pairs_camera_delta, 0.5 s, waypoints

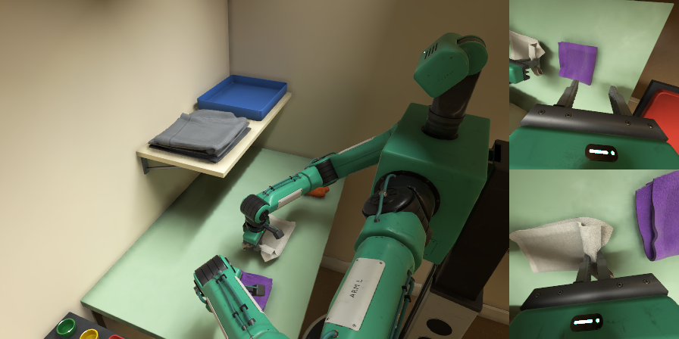R 12 272 1183, 5 72 69, -45 64 -63, 11. L -61 351 890, 12 57 81, -35 79 -50, 60. Base. Camera 953, 2 -83 -56

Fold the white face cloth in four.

R: position x=+10 y=-29 z=+4 rotation rx=-3.7 ry=-0.7 rz=+1.2 grip=-3 | L: position x=+0 y=+0 z=+0 | base forward=+0 left=+0 turn_left=+0.0
